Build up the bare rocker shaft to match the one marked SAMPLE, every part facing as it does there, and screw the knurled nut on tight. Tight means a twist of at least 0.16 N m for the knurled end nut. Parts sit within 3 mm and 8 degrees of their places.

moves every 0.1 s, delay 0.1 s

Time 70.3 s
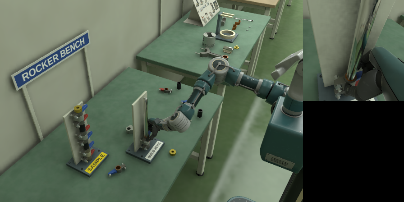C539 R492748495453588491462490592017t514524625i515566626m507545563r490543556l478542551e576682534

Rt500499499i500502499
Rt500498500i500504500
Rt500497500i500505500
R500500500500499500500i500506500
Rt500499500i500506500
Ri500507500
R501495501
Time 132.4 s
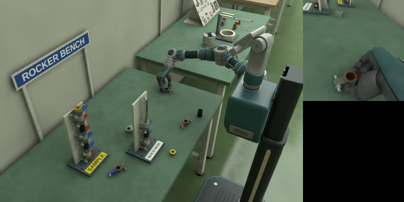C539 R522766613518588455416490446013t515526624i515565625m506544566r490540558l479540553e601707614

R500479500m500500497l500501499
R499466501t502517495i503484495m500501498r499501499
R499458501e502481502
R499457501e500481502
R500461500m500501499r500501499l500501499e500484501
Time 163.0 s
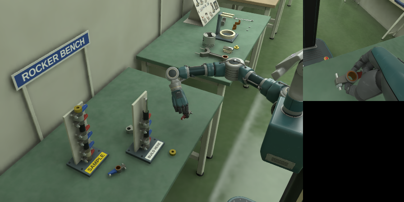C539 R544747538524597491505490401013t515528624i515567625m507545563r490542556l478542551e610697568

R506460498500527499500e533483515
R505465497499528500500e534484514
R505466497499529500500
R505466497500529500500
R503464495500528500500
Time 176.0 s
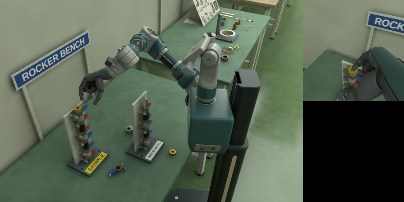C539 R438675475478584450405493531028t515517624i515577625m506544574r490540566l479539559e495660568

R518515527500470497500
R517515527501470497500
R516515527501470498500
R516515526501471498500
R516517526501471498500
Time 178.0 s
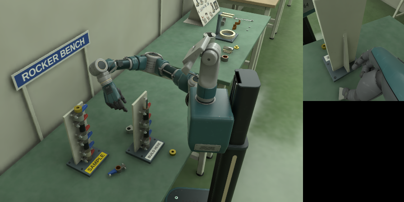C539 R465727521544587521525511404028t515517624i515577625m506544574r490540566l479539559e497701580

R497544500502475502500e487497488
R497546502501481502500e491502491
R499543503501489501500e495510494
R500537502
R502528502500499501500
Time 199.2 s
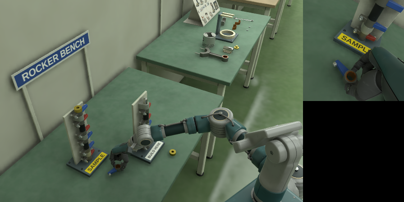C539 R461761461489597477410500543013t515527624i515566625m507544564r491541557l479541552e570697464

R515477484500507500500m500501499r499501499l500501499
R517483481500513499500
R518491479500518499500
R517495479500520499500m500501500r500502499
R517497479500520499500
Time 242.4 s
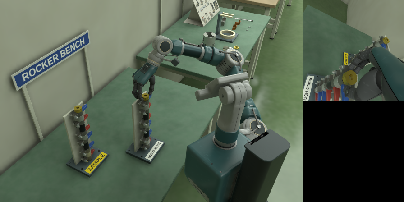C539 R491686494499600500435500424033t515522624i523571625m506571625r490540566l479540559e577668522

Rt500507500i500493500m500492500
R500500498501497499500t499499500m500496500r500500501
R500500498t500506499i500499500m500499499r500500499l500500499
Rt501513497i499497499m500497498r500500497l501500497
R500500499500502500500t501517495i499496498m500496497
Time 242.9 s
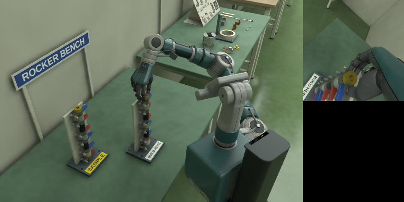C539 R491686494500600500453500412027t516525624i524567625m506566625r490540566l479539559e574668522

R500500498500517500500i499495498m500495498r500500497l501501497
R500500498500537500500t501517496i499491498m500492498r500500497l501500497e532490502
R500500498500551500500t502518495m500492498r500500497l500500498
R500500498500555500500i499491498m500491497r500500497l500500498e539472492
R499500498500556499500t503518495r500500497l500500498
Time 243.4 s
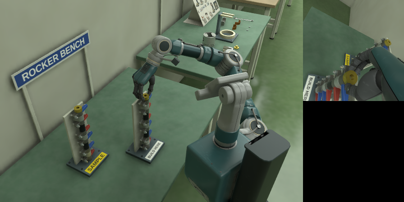C539 R492686494500600500413500450024t515527624i524566625m506566625r490540561l479539554e589660521

R500500498500555499500l500501498
R500500498501555500500e511458475
R500501498501555500500r500501498l500501499
R500501499501555499500e487455465
R500501499501557499500
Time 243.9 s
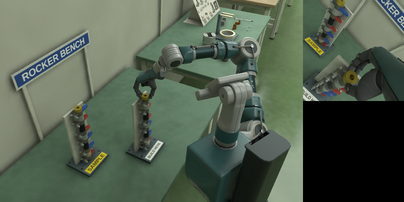C539 R492686494499600499411500545024t514527624i524566625m506566624r491540558l479540552e592639507

R500501499501560499500t504519495r499501499l500501499
R501501499501561499500e458468456
R501501499501561498500
R501501499501561498500m499492498r500502499l500501500e451485459
R500501500501559499500
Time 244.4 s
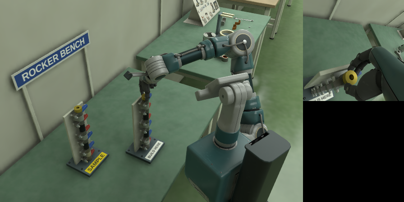C539 R492686494499600499497501600024t516527624i524566625m506565624r490541556l478541551e571624486

R501501499501555499500
R501501499500544499500t502512497i499495499m500496499e464512493
R501501499500524499500t500502500i500499500m501500500r500499500
R501501500500508499500t500499500i500501500m501501500
Rt501499500i500502500m500502500
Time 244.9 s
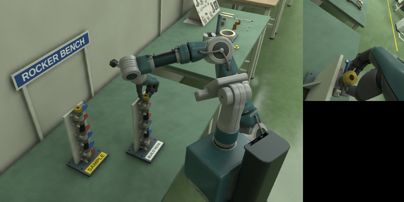C539 R492686494499600501564500577026t515525625i524566625m506565625r490542556l478542551e557627480

Rt501499500i500503500m500502500
Rt501499500i500503500m500503500
hold
hold
Rt500500499
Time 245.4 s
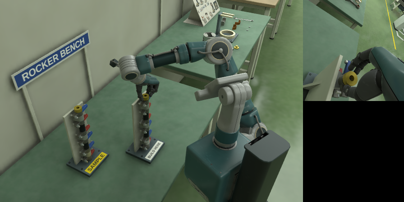C539 R492686494500600501564500577032t516522624i524570625m506569625r490542556l478542551e557627481

hold
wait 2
R500500499500479500500t500499501i500501500m500501500
R500499499500458500500
R502498499499446501500t500499500i500501500m500502500r500500503l501498502
R501499499499443501500t499500500i500501500m500502500r500499504l500499503e544505531
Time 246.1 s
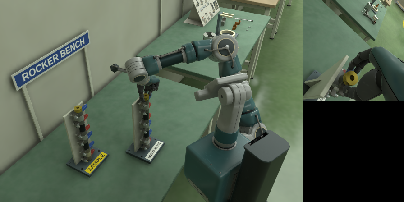C539 R492686494500600500520500598034t516521625i524571625m506570625r490542557l478542551e567626487

R500500499500442500500i500501500r500498507l500499504
R499500499500441501500l500499503e544521539
R499500499500441501500m500501500r500500504l501498504
R499500499500441501500r500500502l501499504e537537540
R499500498499442501500r500500502l501499503
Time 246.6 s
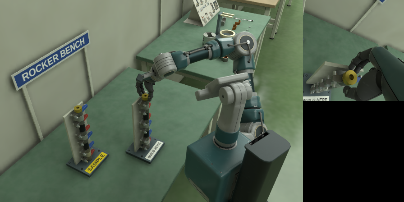C539 R492686494500600500424500565036t515521625i524572625m506572625r490540564l479539558e589638506

R499499498499443501500r500500502l500500502
R499500499499445501500e507544529
R498500499499446501500
R498500499499445500500
R499500498499444500500t500501500e473535514
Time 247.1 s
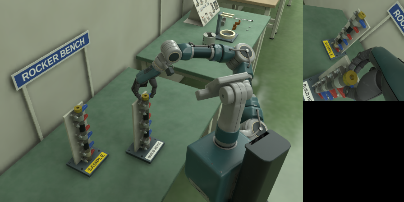C539 R492686494500600500404500471036t515521625i524572625m506572625r490540566l479539560e590660521

R499500498499445500500t500502500
R499500498499448501500t500508499i499497500m500497500r500500499l500500499
R499500498499462500500t500503500i500498500m500498500r499500500l501500500e468513499
R500500498500482500500t500507500i500493500m500493500r500500501
Rt500499500i500489500m500489500r500500501
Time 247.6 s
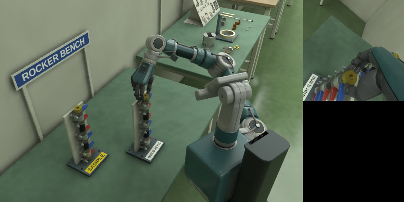C539 R491687494499600500449499414029t515525625i524569625m506569625r490540566l479539559e575669522

R501500497500499499500t500505499i500499500m500499500r500500499
Rt501513496i499498498m500499498r500500497l500500498
Rt502522493i499496497m500497496l500500497
R500500498500514500500t503520494i499494498m500495497r500500497
R499499497500534500500t503519495i499491498m500492498r500500497l501500497
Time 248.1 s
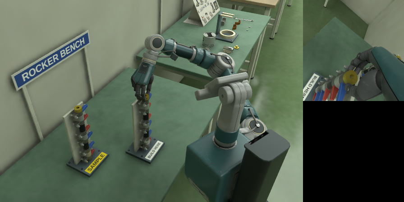C539 R492687494500600499444500417025t514527624i524567625m506567624r490540563l479539557e577669522

R500499497501549500500r500500497e538482499
R500499498500555499500r500500497l501501498
R500500498500556500500r500500497l500500498e532466487
R499500498500556500500
R500500498501556500500r500501497l500500498
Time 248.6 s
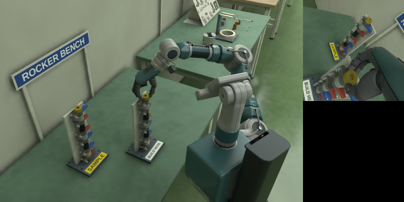C539 R492686494500600499400500497024t514528624i524567625m506567625r490540559l479539554e593654518

R499500498501555500500e499456472
R500500499501555500500
R500500499500558500500t504519495m499492497r500501499l500501499e477458463
R500501499501560499500
R500501500501561499500e458467458
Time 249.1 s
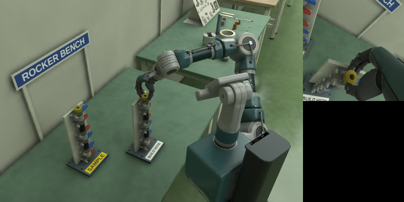C539 R492686494500600499444501583024t515528624i524567625m506567624r490541557l479540552e585633501

R500500500501561499500i498491498r499501499l500501499
R500500500501561499500e452484461
R500501500501560499500
R500501500501557499500
R500500500501549499500t502514496i499494498m500496498r500501500
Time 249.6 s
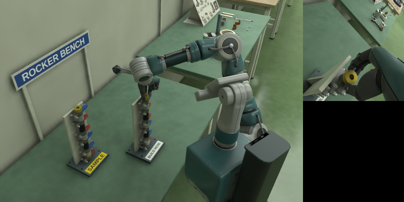C539 R492686493499600499546501589024t515527624i524567625m505566624r490542556l478541551e562626483

R501500500501529499500t501504499i500498499m500499499r500501500
R502500500501511499500t500499500i500501500m500501500r500499500
R502500500t501499500i500502500m500501500r500499500
Rt501499500i500503500m500502500
Rt501499500i500503500m500503500
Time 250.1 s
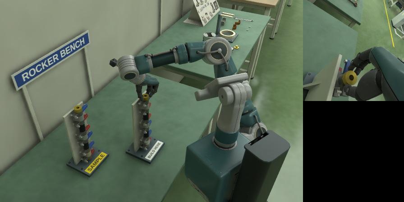C539 R492686494500600500567500574029t515524625i524569625m505568624r490542556l478541551e556627481

Rt501499500i500501500m500501500
hold
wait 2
R500500499500479500500t500500499i500501500m500501500
R500500499500458501500
R502499499499446501500t500498500r500500501l500499501
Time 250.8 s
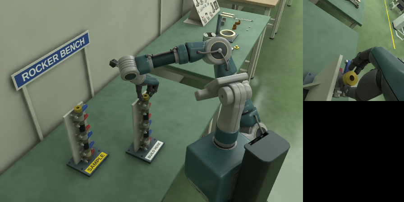C539 R492686494500600500551499586032t515522624i524570625m505569624r490542556l478541551e562627484

R502499499499442500500i500501501m501502501r500498503l500499503e544505531
R500500500500441500500t500499501r500499506l501498506
R499499499500441501500i500501500m501502501r500499504e545520538
R499499499499441501500r500500503
R499500498499441501500r500500502l500500502e538537540
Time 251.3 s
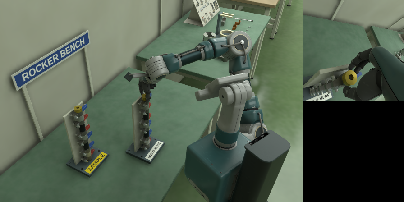C539 R492686494500600500451500587036t515521625i524572625m506572625r490540561l479539556e584635503

R499501499500442501500r500500502
R499500498500443501500r500500502l500500502
R499499498499444501500r500500502e510544529
R498499499499445501500r500500502l501500502
R498500499499445500500r500500502
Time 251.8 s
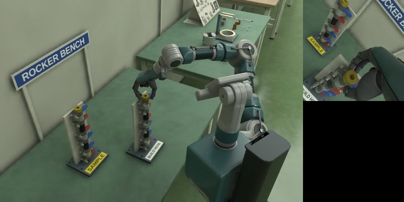C539 R492686494500600501400500502036t515521625i524572625m507572625r490540565l478539559e592656519

R499501499499444500500t500502499e474537515
R499500498499445500500t500503499m500499500
R499500498499448500500t500508499i499498500m500497499r500500499l500500499e461520502
R499500497499462500500t500502500i500498500m500497500r500501500l500500499
R500500497499481500500t500506500i500493500m500493500r500500501
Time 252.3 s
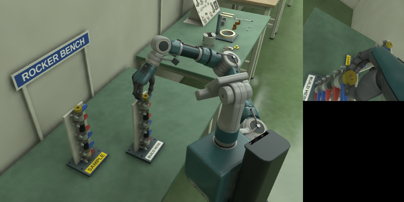C539 R491687494500600500440500420030t515525624i524571625m507570625r490540566l479539559e576669522

Rt500498500i500489500m500490500r500500501
Rt500502500i500499500m499500500
Rt501509498i499500499m500499498r500500498l500500499
Rt502519495i499498498m500497497r500500497l500500497
Rt502521494i499494498m500494497r500500497l501500497
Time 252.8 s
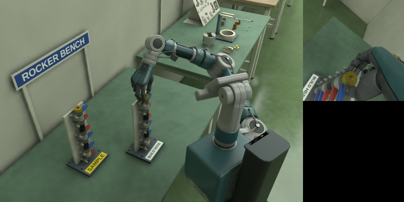C539 R491687494500600499448499415026t515526624i524568625m506567625r490540565l479539558e575670522

Rt502518495i499493498m500493497r500500497
R499499497501513499500t502518495i499491498m499491497r500500497l501501498
R499499498501534499500r500500497l500500498
R500499498500549500500r500500497l500500498e539481499
R500499498500555500500r500500497l500500498
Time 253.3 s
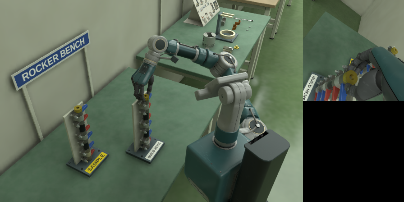C539 R491687494501600500424501435024t515527624i524567625m506566624r490540561l479539554e584665522

R500500498500555500500
R500500499501555500500r500501498l500501498e521463482
R500500499501555500500
R500500498501556500500
R500500499500557500500r499501499l500501499e486456468
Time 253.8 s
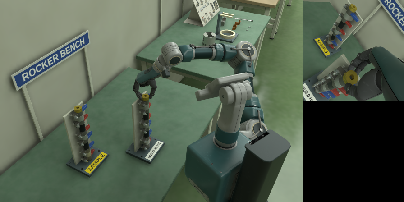C539 R492687494500600500404500528024t515527624i524567625m506566624r490541558l479540552e592646513

R500500499500558499500
R500500499501560499500e465461460
R500500499501560499500r500501499l500501500
R501500500501560499500e455477460
R501501500500560499500
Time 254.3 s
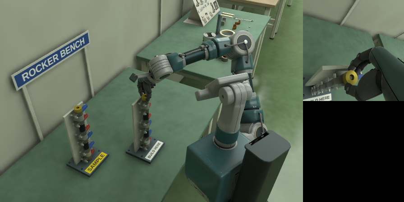C539 R492686494499600500477500597024t515527624i524567625m506566624r490542557l478542551e574628493

R501500499501559499500m500493498r500501499
R501501499501555499500e457501474
R501501499500546499500t501513497i499495499m500496499e466507486
R501500499500526500500t500503500i500499500m500499500r500499500
R501501500499509500500t500499500i500501500m500500499
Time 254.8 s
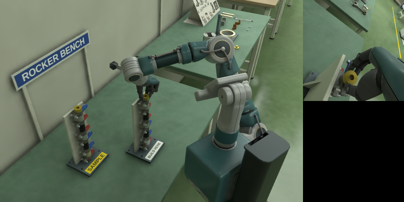C539 R492686493500600501565500576025t515526624i524567625m506566625r490543556l478542551e556628482

Rt501499500i500502500m500501500
Rt501499500i500503500m500502500
Rt501499500m500503500
Ri500501500
Rt501500499
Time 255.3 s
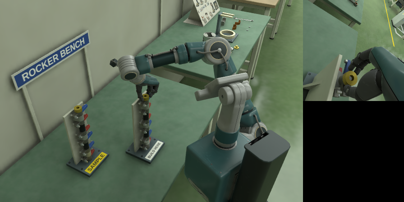C539 R492687494500600500567500574031t515523625i524570625m506568624r490542556l478542551e556628483

hold
hold
hold
R500499498500480500500t500499500i500501500m500501500
R500499498500459500500
R501499498500447500500i500501500m500502500r500499502l500499502
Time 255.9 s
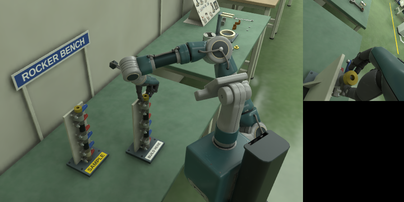C539 R492687493500600500544500590033t515522624i524570625m506570624r490542556l478542551e561628486

R501499499500443501500i500501500r500499506l500499503e542503528
R500500500500442501500m500502501r500499506l501498505
R500499499500442501500r500499503l501499503
R499500499500442501500t500500501i500501501r500500502l501498503e542528539
R499500499500442501500i500501500r500500502l501499503
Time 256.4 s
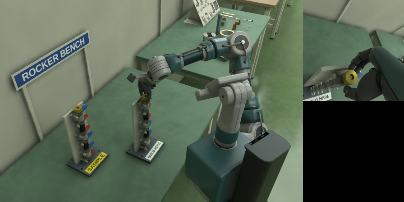C539 R492687494500600500444500583035t515521624i524572625m506572625r490540562l479540556e584635503

R499500498500443501500r500501503e531540535
R499500498499444500500r500500502l500500502
R499500499499445500500r500500502
R499500499499446501500l500500501e501541524
R499500499499446501500
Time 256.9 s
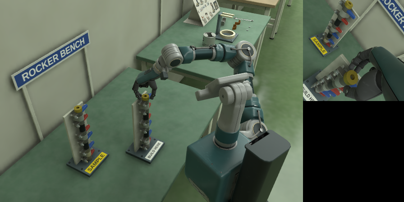C539 R492687494500600501400500497035t515522625i524572625m506572625r490541566l479539559e592656519

R498499498499446500500t500502500
R498500498499446500500t500503499m500499500e468531510
R499500498499448500500t500507499i500498500m500497500r500500499l500500499
R500500498499462500500t500503500r500499500l501500500
R499500498499482500500t500499500i500493500m501493500l500500501
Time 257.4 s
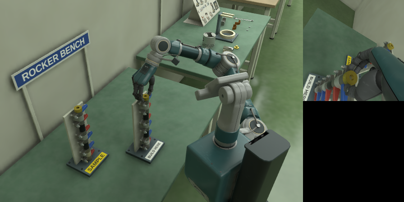C539 R491687494499600500439500421030t516525624i524571625m506570625r490540565l479539559e578670523

Ri500489500m501489500r500500501l500500501
Ri500489500m500493500
Rt500512498i499499499m499498498r500501499l500500499
Rt502525493i498496497m499495495r500500497l501500497
Rt503533489i498492496m500491494
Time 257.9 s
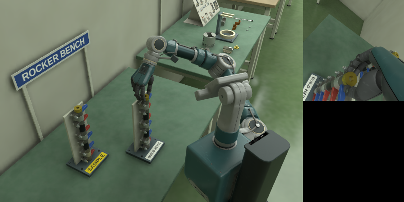C539 R491687494499600499443499418024t515526624i524566625m506565625r490541565l479539559e577670523

Rt502524492i498490497m500490496r500500497l501500497
R499499497500513499500t502523493i498488497m500488496r500500497l501500497
R500499497500533499500t502524492i498487496m499487495r500500497e528487500
R500500498501548500500t503528490i498486496m499487495r500500497l500500498
R500500498501553500500r500500497l500500498
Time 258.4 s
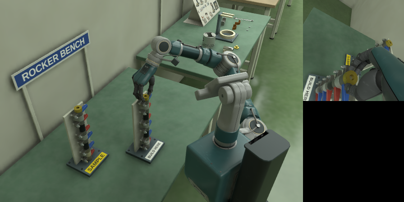C539 R492687494500600500415500447023t515527624i524566625m505565625r491540560l480539555e586665522

R500500498500554500500l500500498e528465486
R500500498500554500500r500501498l500501498
R500500498500554500500
R500500498500555499500
R500500498501556499500r499501499l500501499e483457468
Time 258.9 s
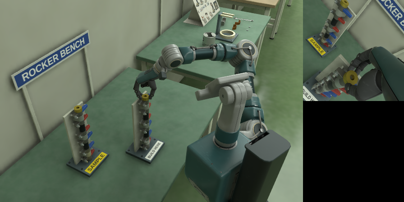C539 R492687494500600499409500541023t515528624i524566625m505565625r491541558l479540552e592646513

R500501498501557499500
R501500498501556499500e466464462
R501500497501549499500r500501499l500501499
R501500496501541499500
R501500496501533499500
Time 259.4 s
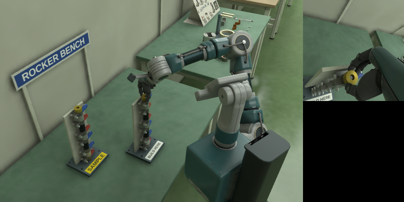C539 R492686493499600500476500597023t513528624i524566625m505566625r490542556l478542551e577629496

R501501497500528498500e476491480
R501501497500526498500
R501500497500526499500t508527490i497486495m500485494r500501500
R501501497500526499500
R500500497499526499500
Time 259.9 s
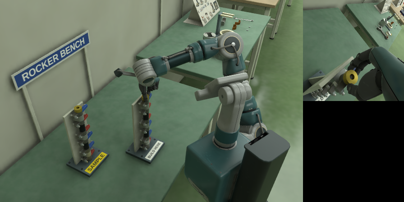C539 R492687493499600501523499597022t509529623i524566625m506566625r490543556l478542551e566627487

R499500497499526499500t512526491i497485495
R499500497500526499500
R499500497500527499500t515526491
R499500497500524500500
R498500498500514500500
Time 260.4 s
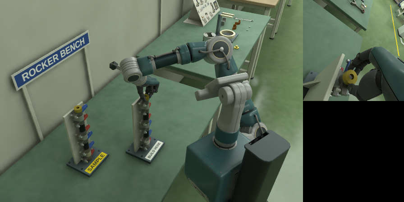C539 R492687493500600501564499577019t509531623i524567625m506563624r490543556l478542551e556628482

R497500499t511517495i498489497m500492497
Rt502503500i499497500m500499500
Rt500499500i500501500m500502500
Rt500498500i500501500m500503500
Rt501498500i500501500m500503500
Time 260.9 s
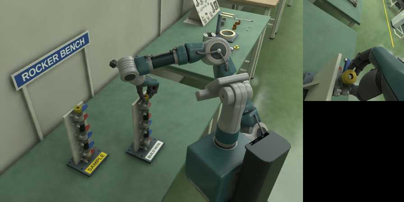C539 R492687493500600501567499574024t507529623i525569625m506566625r490543556l478542551e555629482

Rt501497500i500502500m500503500
Rt502493500i500506499m500506500r500499502l500499501
Rt504493501i499506500m501507500r500500504l501498505
Rt505495501i499503500r500499504l500499504
Rt505498500i499499500m500501500r500497504l501498504
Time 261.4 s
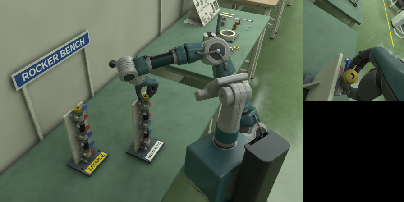C539 R491687493500600501567499574039t511521624i524575625m507574625r490542560l479540554e555629482

R501500499t503499500r500497504l500499504
R501500500r500499505l500499504
R502500501
hold
Rl501500501
